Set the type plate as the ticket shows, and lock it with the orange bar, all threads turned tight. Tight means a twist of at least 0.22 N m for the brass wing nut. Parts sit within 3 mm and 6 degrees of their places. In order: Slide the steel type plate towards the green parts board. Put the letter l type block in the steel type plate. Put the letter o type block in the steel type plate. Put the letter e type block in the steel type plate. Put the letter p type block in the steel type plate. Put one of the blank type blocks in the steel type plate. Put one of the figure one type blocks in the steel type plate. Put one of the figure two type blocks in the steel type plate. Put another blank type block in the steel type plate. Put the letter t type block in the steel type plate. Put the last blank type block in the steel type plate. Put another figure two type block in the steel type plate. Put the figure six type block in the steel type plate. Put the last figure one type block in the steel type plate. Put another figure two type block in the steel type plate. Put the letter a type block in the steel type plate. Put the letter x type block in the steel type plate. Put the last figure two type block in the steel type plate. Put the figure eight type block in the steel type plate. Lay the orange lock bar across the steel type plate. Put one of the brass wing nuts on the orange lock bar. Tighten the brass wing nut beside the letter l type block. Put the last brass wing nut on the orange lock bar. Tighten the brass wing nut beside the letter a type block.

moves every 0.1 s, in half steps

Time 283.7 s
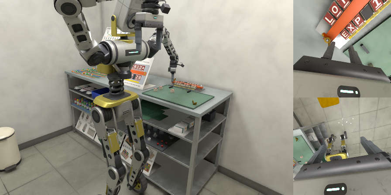C520 R501517436500600500435500424110e432476423 L561607669500600500486500401044e529502628

L477500538498490501500
L499500540500490500500
L522502536501490502500
L539502528501490502500
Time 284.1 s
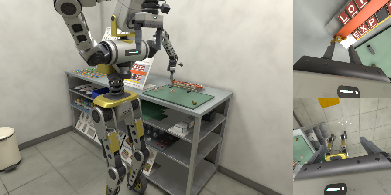C520 R501517436500600500435500424110e432476423 L562607675500600499492499400044e529507630

L551502512500490500500
L557500497502490499500
L552500478502492499500
L534502466500492500500
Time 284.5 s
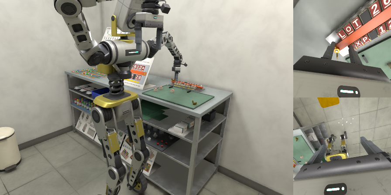C520 R501517436500600500435500424110e432476423 L573607674500600500500500400044e536511628

L510502463500490500500
L492502462499490498500
L470500468499490498500
L455500478500490500500
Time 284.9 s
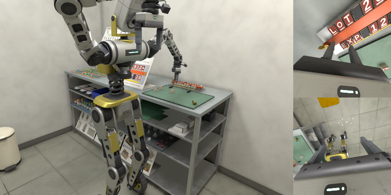C520 R501517436500600500435500424110e432476423 L570607667500600500507500400044e535505627

L449500495500490500500
L449500511498492501500
L463500528500494500500
L484500540500496500500
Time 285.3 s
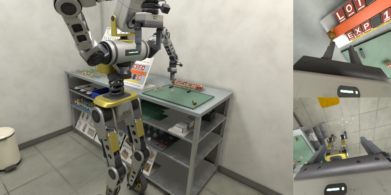C520 R501517436500600500435500424110e432476423 L562607670501600500513500401044e530503628

L506500542
L525500539501498502500
L543500527
L554500512
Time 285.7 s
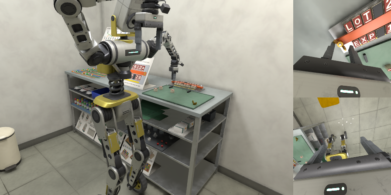C520 R501517436500600500435500424110e432476423 L567607677500600500514500401044e533510629

L555500494
L545502478
L525502479
hold
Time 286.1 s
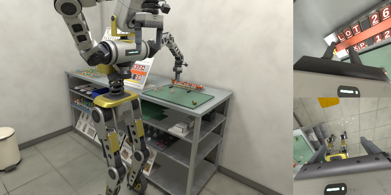C520 R501517436500600500435500424110e432476423 L575607674500600500514500401044e538512628

hold
hold
L497500481
L489500465
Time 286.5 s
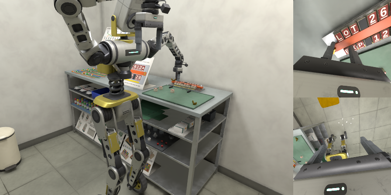C520 R501517436500600500435500424110e432476423 L575607672500600500514500401044e537510628

L472500463
L457500471e469466503
L447500487
L446500504
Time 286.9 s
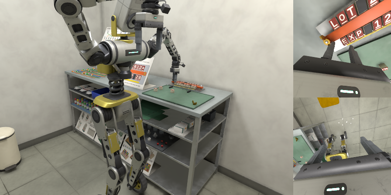C520 R501517436500600500435500424110e432476423 L566608667500600500513500401044e532503628

L457500523
L475500536
L498500541
L519500539
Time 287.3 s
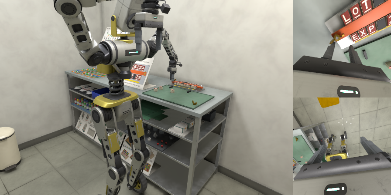C520 R501517436500600500435500424110e432476423 L562608673500600500514500401044e529505630

L540500526
L547500516
L527502514
L500506513
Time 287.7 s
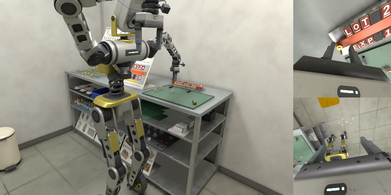C520 R502517436500600500435500424110e432476423 L569608678500600500514500401044e534512629

L488506510
L490506506
hold
hold
